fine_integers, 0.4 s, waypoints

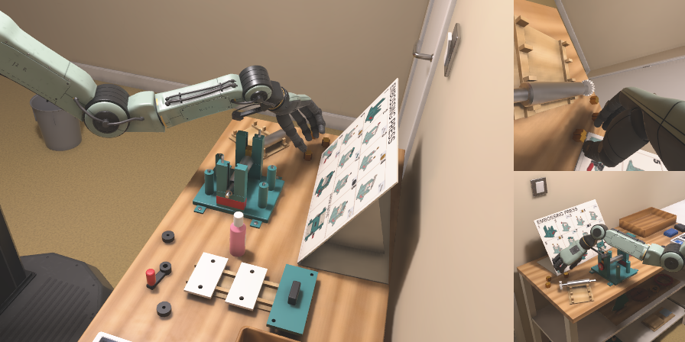R 770 404 62, 57 -1 -82, 2 100 0, 36, tips 28 30 149, 27 82 150, 6 88 150, -16 89 145. Camera 938 -666 774, -22 76 -61, 95 31 5
77040,40370,6199,232,25305,-39,3568,2795,3040,14867,2671,8216,15003,556,8821,15002,-1621,8869,14490

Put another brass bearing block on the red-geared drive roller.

78054,40283,2944,93,25254,-95,3540,2833,3096,14854,2675,8225,15009,637,8877,15001,-1625,8884,14494
